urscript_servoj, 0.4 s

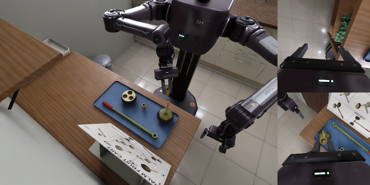R joints 94 31 -85 121 -71 -20 -43, 459 27 229, 44 37 -82, 65 -76 0, 22. L joints 96 52 -114 84 -71 5 122, 520 343 60, 0 0 -100, 0 -100 0, 110. Torso joints 746. Base. Camera 927 151 881, -49 -31 -82, -50 86 -3
servoj([1.6448, 0.5463, -1.4897, 2.1142, -1.2378, -0.3494, -0.7579]) # right
rq_move(204) # right
servoj([1.6677, 0.9151, -1.9931, 1.4608, -1.2311, 0.0957, 2.1209]) # left
rq_move(0) # left
set_torso([0.746])
set_base([0.000, 0.000, 0.0000])

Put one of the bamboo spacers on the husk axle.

servoj([1.6400, 0.4919, -1.4973, 2.0256, -1.2203, -0.3490, -0.7966]) # right
rq_move(255) # right
servoj([1.6667, 0.9138, -1.9936, 1.4570, -1.2302, 0.0973, 2.1186]) # left
set_base([0.000, 0.000, 0.0003])
